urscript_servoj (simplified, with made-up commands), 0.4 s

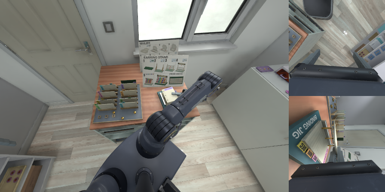R joints 99 57 2 73 51 104 -71, 175 -565 83, 84 53 -12, 7 12 99, 3. L joints 3 19 -9 82 -17 75 -8, 471 357 301, 0 0 -100, 0 100 0, 110. Torso joints 574. Base. Head -46 56. Camera 21 -53 756, 39 -40 -83, -72 -69 0
right: servoj([1.7267, 0.9970, 0.0296, 1.2693, 0.8926, 1.8071, -1.2422])
right: rq_move(249)
left: servoj([0.0606, 0.3351, -0.1526, 1.4321, -0.3023, 1.3177, -0.1356])
left: rq_move(0)
set_torso([0.574])
set_base([0.000, 0.000, 0.0000])
set_head([-0.8030, 0.9752])

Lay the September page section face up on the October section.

right: servoj([1.7246, 1.0047, 0.0295, 1.2656, 0.8911, 1.8009, -1.2468])
right: rq_move(255)
set_base([0.000, 0.000, 0.0004])
set_head([-0.8020, 0.9749])
